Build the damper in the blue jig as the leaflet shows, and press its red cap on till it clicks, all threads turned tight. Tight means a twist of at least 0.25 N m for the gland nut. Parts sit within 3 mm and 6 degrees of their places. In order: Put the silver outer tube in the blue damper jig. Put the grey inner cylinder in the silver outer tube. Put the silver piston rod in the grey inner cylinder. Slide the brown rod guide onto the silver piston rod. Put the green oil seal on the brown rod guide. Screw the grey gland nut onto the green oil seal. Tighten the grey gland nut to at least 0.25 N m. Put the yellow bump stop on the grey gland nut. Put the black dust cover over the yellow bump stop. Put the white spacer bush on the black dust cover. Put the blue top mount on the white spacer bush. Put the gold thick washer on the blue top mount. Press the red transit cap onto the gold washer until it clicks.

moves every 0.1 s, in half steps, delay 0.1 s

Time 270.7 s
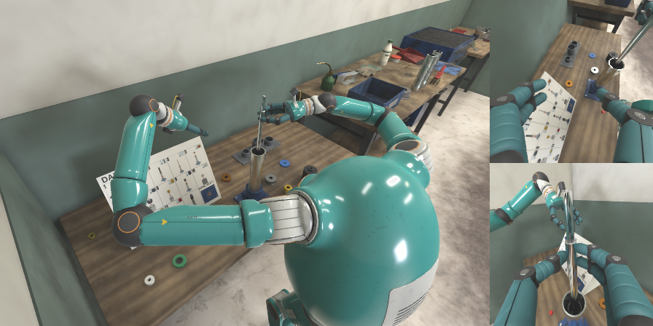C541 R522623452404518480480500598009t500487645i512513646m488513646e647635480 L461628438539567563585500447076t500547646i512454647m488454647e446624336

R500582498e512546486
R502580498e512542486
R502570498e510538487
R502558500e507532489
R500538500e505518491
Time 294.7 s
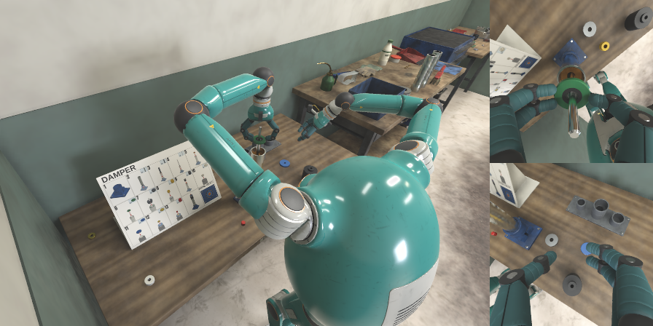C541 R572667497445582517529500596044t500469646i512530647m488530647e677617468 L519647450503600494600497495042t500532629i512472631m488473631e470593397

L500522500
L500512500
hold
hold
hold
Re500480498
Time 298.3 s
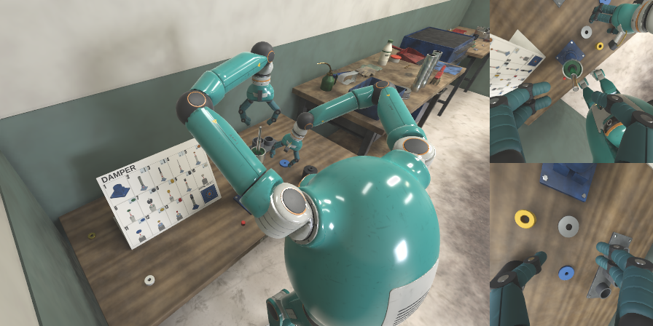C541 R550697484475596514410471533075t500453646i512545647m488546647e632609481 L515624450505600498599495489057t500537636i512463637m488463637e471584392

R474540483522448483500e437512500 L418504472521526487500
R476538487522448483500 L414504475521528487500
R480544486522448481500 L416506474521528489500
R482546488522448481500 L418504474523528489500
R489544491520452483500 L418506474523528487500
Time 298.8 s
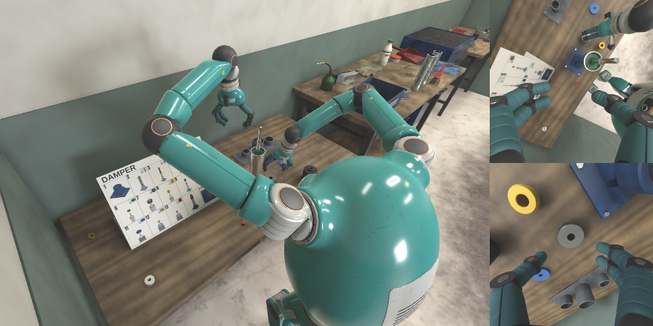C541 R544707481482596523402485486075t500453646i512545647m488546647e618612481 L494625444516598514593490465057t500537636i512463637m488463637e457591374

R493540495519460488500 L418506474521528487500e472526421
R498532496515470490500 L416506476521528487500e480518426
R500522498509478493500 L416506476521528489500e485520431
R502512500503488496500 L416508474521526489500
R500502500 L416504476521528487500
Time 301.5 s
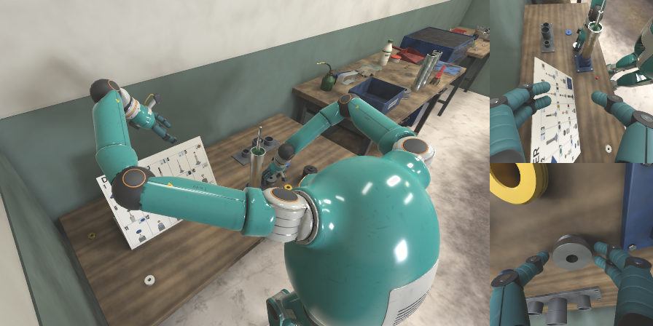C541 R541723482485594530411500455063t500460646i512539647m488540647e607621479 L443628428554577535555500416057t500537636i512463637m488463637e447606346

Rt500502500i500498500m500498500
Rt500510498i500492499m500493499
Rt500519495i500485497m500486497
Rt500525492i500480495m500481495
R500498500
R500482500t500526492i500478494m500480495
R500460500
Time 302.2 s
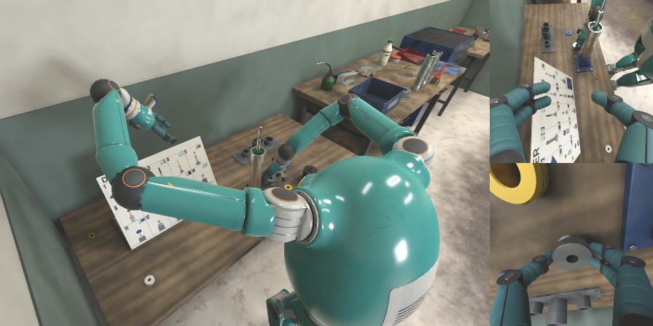C541 R542723482485594530411500455049t500467645i512534647m488533646e607621479 L443628428554577535555500416057t500537636i512463637m488463637e447606346

R498438500502502500500
R498422500500506500500m500480495 L500500500
R498408500500512500500
R498400500500516500500
R498396500500518500500
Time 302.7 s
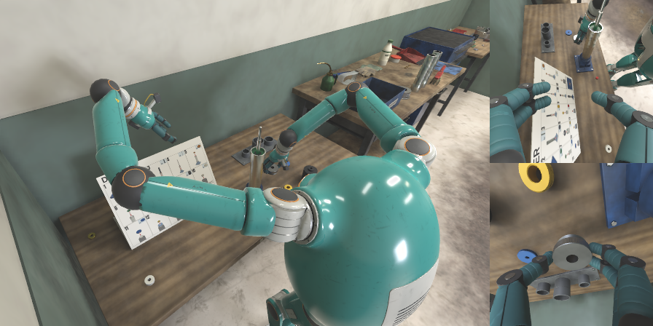C541 R541700482487594532407500462049t500467645i512533647m488533646e611606478 L443628428554577535555500416057t500537636i512463637m488463637e447606346

R498396500500520500500
R498396502500518498500e508436483
R498394502500518498500e508436481
R498394500502518500500e510442481
R498398500502518500500e508450481
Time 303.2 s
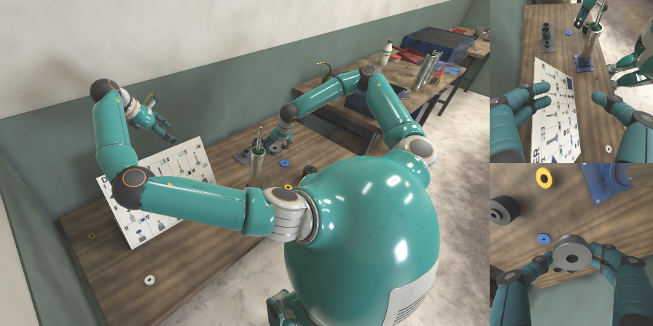C541 R541674482492594533403500478049t500467645i512533647m488533646e613592475 L443628428554577535555500416057t500537636i512463637m488463637e447606346

R496394501500520500500e505450477
R496396497500520498500e501452476
R491394491500520500500e492454473
R486400484500522500500e484456470
R479398475502522500500e473454463
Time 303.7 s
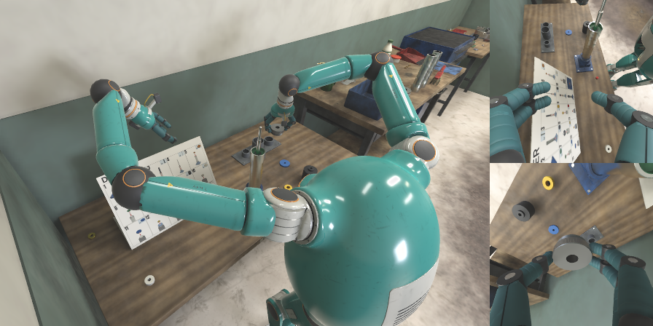C541 R540643480499594534400500499049t500467645i512533647m488533646e614576467 L443628428554577535555500416057t500537636i512463637m488463637e447606346

R471408461500522498500e463462462
R463418448500520500500e452464458
R456434439502518500500e446470453
R451446430502518500500e437474448
R448456424500518500500e435482446
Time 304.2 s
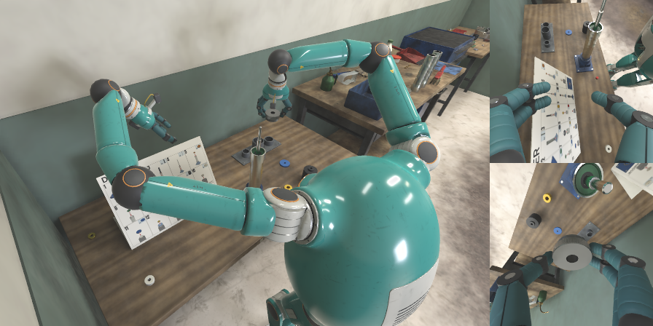C541 R531624467505594534401500516049t500467645i512533647m488533646e604568458 L443628428554577535555500416057t500537636i512463637m488463637e447606346

R450466428500518500500e437488446 Le502492498
R458476439500516500500e445492451
R473494459500512500500
R485516480500510500500
R495516493
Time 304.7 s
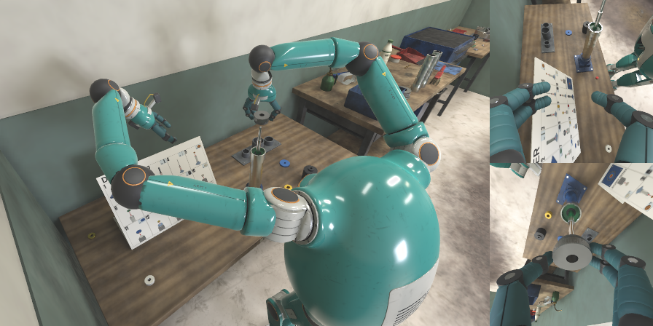C541 R520620450511594532405500531049t500467645i512533647m488533646e587566445 L443628428554577535555500416057t500537636i512463637m488463637e447605346

hold
hold
hold
R502502498496500502500
R501506496493500505500
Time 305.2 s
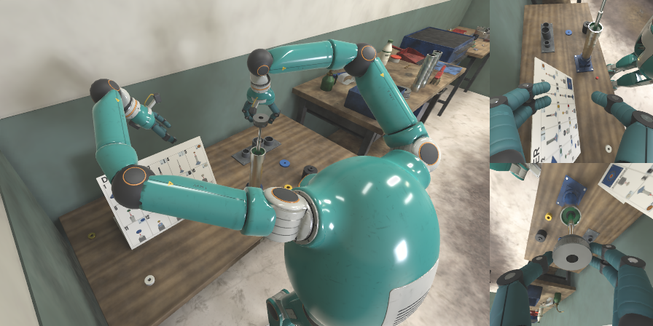C541 R520621450510594532405500531049t500467645i512533647m488533646e587566444 L443628428554577535555500416057t500537636i512463637m488463637e447605346

R501510496493500505500
R502514498
R500520500
R500524500
R500536498
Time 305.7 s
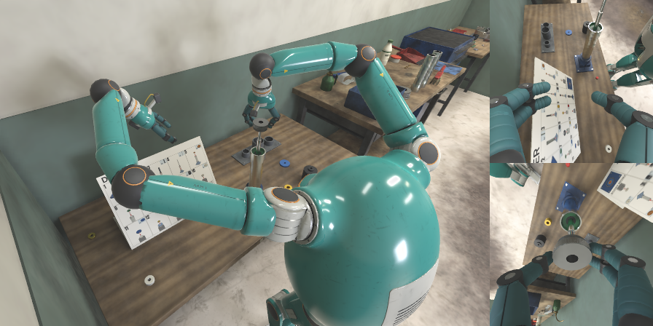C541 R520625449508596528405499531049t500467645i512533647m488533646e589568447 L443628428554577535555500416057t500537636i512463637m488463637e447605346

R502546498
R502544500
R500534500
R500526498
R500520498e498502500
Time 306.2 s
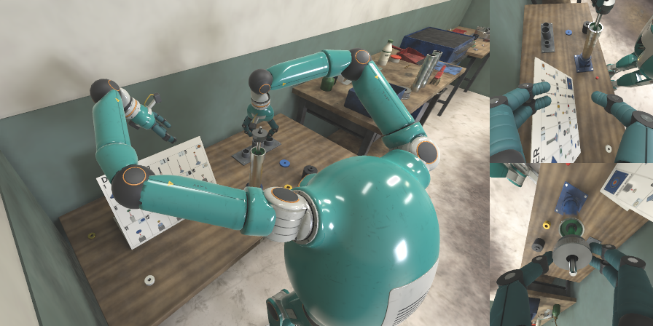C541 R520637449508596528405499531049t500467645i512533647m488533646e587572451 L443628428554577535555500416057t500537636i512463637m488463637e447605346

R502524498e496504501
R502536498e495510505
R500542500
R502546498
R501536496
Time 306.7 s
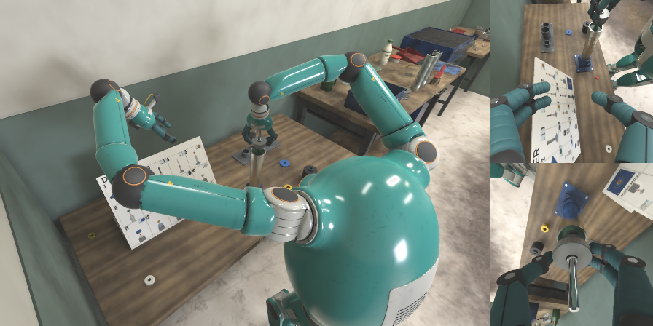C541 R520646450508596528405499531049t500467645i512533647m488533646e586574452 L443628428554577535555500416057t500537636i512463637m488463637e447605346

R500526498
R500520498
R500516498
R500508498
hold
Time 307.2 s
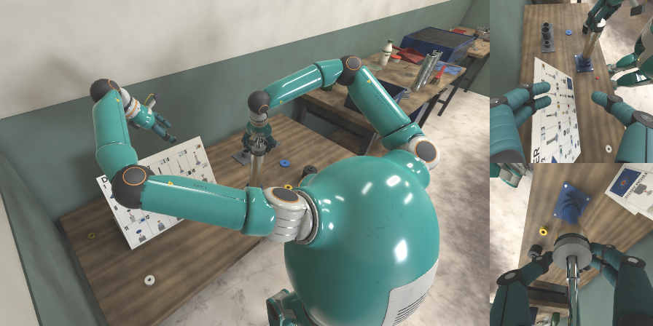C541 R520653450508595529405498531049t500467645i512533646m488533646e585578453 L443628428554577535555500416057t500537636i512463637m488463637e447605346

hold
R500500498500520500500
R498500498500542500500
R496500499500562498500
R496500499500578498500e469510478
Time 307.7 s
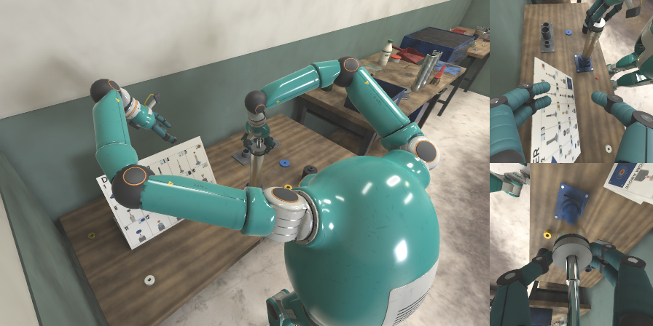C541 R520653450515596525418498557049t500467645i512533646m488533646e581579451 L443628428554577535555500416057t500537636i512463637m488463637e447605346

R496500501502594498500
R496500501502604498500
R496500502500608498500e481518492
R498500502500610500500
R498500502502610500500
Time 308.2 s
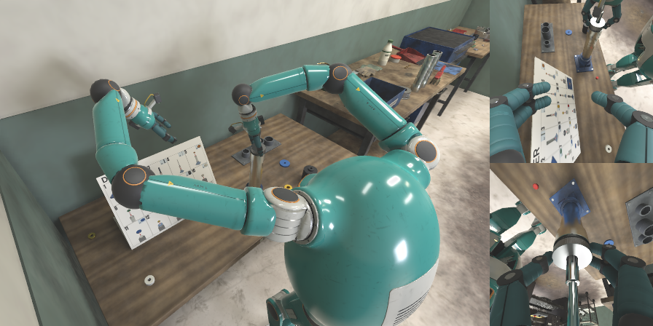C541 R520653450529596501500499600049t500467645i512533646m488533646e576583448 L443628428554577535555500416057t500537636i512463637m488463637e447605346

R499500504500608498500
R499500504500608498500e518498516
R501500504500608498500
R502498504500608498500
R502498504500608498500e547468518
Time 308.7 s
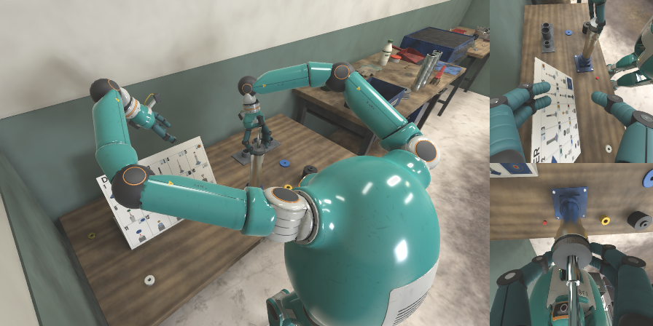C541 R520653450519595477580499560049t500467645i512533646m488533646e580583452 L443628428554577535555500416057t500537636i512463637m488463637e448604346

R502498504502610498500
R504498501502608498500
R506498501502608498500e545446490
R506498501500608498500
R506498499499608496500
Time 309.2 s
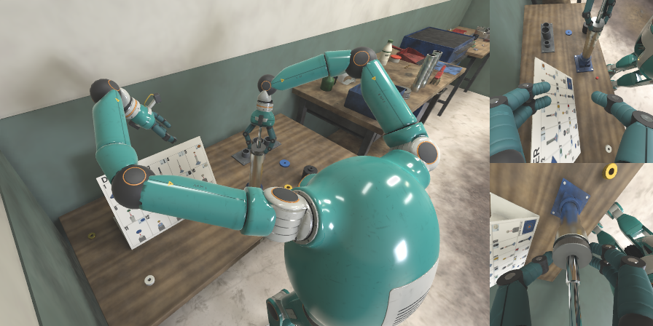C541 R520653450489596472592499462049t500467645i512533646m488533646e593572454 L443628428554577535555500416057t500537636i512463637m488463637e447605346

R506498499499608496500e521446457
R508498497499608496500
R508498497499608496500
R505498495499608496500
R503498496500606498500
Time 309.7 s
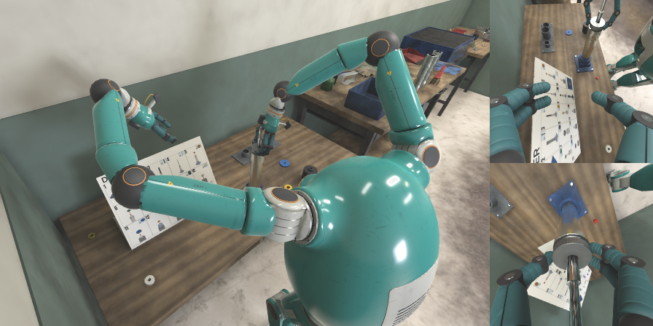C541 R520653450470595494515499401049t500467645i512533646m488533646e597556440 L443628428554577535555500416057t500537636i512463637m488463637e447605346

R503498496500592498500e462480406
R502498498500576498500e471492433
R502498498498568498500e479498458
R501498496498568498500e485502478
R501498494500566498500t500524493e486506488
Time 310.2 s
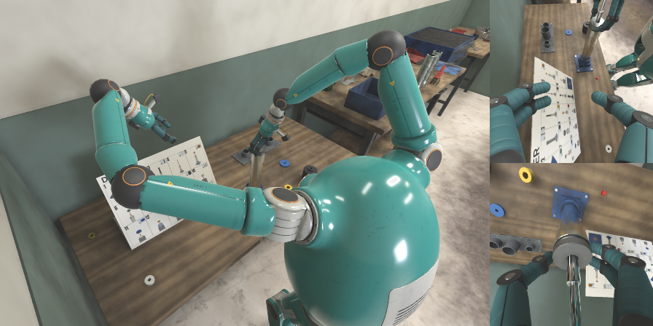C541 R520653450475595517440498420049t500467645i512533646m488533646e588551418 L443628428554577535555500416057t500537636i512463637m488463637e447605346

R499498496500554498500e487508494
R499498496500540500500e489506495
R500498498500522500500
hold
hold
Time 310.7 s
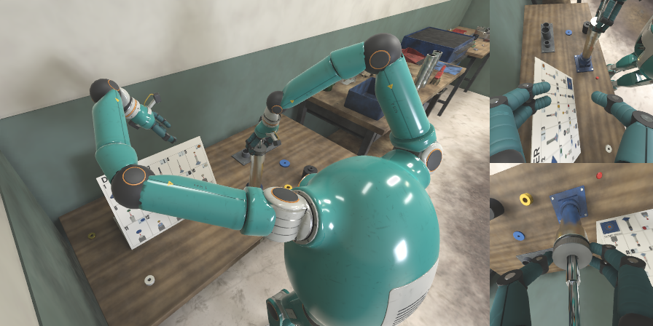C541 R520653450484595525414499448049t500467645i512533646m488533646e585552415 L443628428554577535555500416057t500537636i512463637m488463637e447604346

hold
R502500500t500514497i500488498m500489498
Rt500501500i500499500m500499500
Rt500499500i500501500m500501500
Rt500497500i500502500m500502500
Rt500496500i500503500m500503500
Rt500493500i500506500m500506500
R500500500t500492500i500508500m500508500
